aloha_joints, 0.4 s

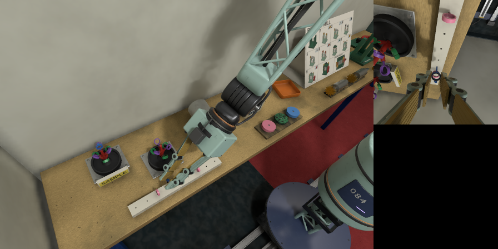R joints 40 40 125 124 31 17, 727 -394 89, 66 0 -75, -2 100 -2, 21. Torso joints 146. Camera 865 -146 718, -38 -50 -78, -84 54 5
[0.693, 0.693, 2.182, 2.172, 0.535, 0.305, 0.12, 0.146]

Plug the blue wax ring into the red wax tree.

[0.652, 0.629, 2.115, 1.885, 0.314, 0.001, 0.12, 0.146]
